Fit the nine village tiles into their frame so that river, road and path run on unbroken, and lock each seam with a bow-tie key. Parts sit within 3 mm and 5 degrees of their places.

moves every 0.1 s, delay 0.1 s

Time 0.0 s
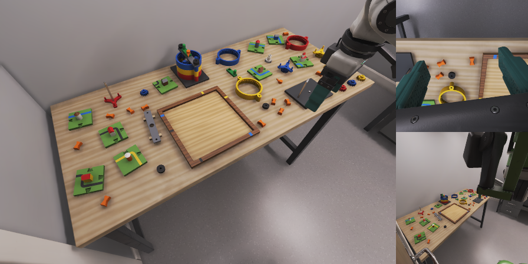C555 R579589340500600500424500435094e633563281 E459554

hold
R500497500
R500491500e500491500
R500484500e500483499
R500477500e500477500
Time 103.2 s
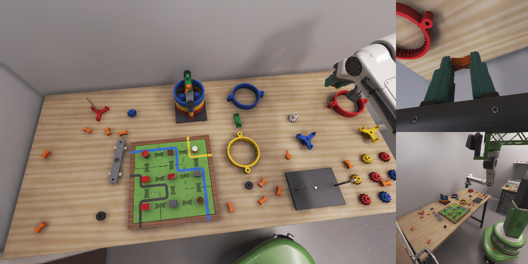C566 R613637358507594535402500519025e620590255 E470565

R448502468
R448502468
R448501467
R448502467e481515483
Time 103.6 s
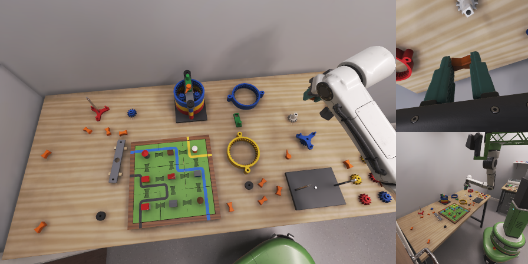C566 R592637344507594535402500518025e612599245 E470565

R448504468e483512485
R451510470e484510487
R456518473e487509487
R466528479e491506488
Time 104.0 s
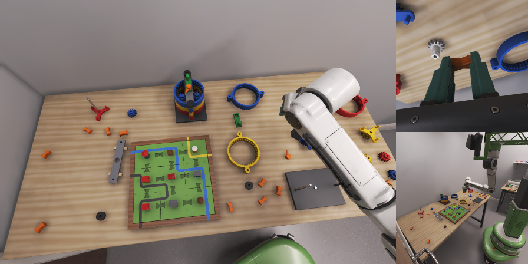C566 R571640331507594534402500518025e605605238 E470565

R477537486e495503490
R486537492e497501493
R494530496e498501495
R498520498e499501497
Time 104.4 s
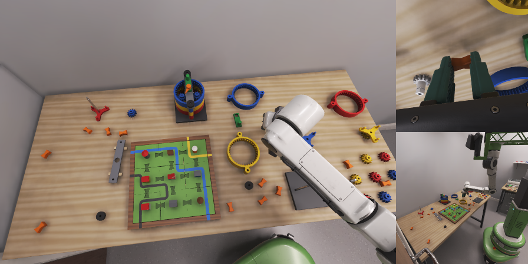C566 R562655325506594534402500518025e602606234 E470565

R500511499e500500499
R500506499
R500504500
hold
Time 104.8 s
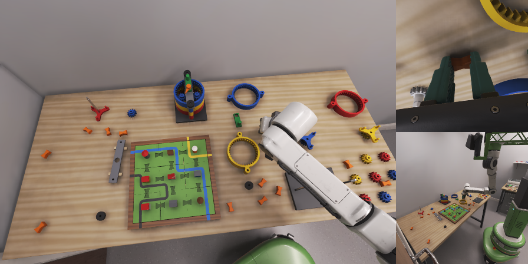C566 R562660325506594534402500518025e602607233 E470565

hold
hold
hold
R500500500500500500510
R500500500500500500509
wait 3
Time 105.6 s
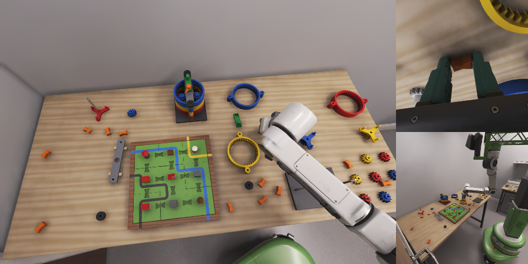C566 R562660325506594534402500518035e602607233 E470565

hold
R501494500
R501484500
R500473500499495500490
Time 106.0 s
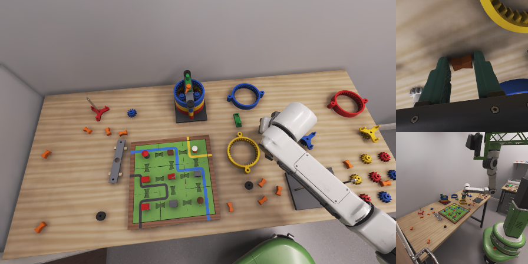C566 R562659325506594534402500518034e602607233 E470565

R498467500497487500500e512493510
R498470500494476500500e522487517
R498480500492464499500e530480524
R498489500491457498500e533474529
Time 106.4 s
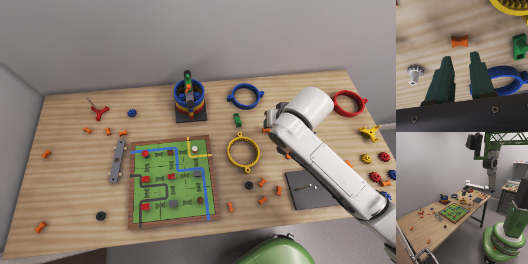C566 R561647325500595530400500498024e607604237 E470565

R498494499490455497500e532470534
R500498499491455495500e528468538
R501501500492455494500
R502503500493456493500e511479533
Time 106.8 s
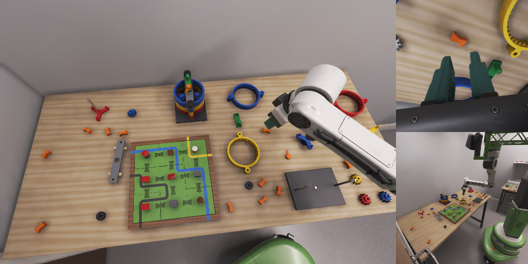C566 R561644325491599513422501437024e620591251 E470565

R502506500495458492500e503487526
R502510500497466493500e499493519
R502512500498478495500e495502508
R501510500499488498500e493508499
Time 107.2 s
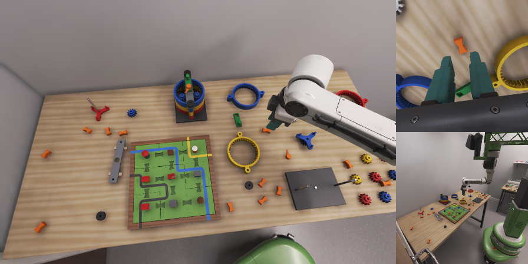C566 R562646325498600501472500404024e623584263 E470565

R500505500
hold
hold
hold
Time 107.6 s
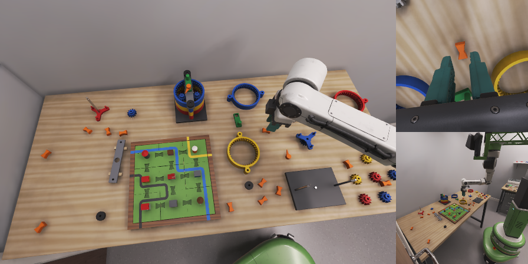C566 R562649325500600500482500402024e621586263 E470565

R499507500
R499515501
R499520500
R500521500
